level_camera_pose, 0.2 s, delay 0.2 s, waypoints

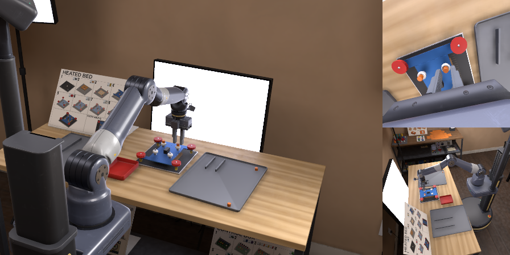R -28 898 1811, 0 100 0, 90 0 -43, 24. Base. Camera 976, 1 42 91, 100 -3 0
R493725703500600500590500457024 B500500500

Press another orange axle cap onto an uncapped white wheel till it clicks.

R496720697500600500590500457030
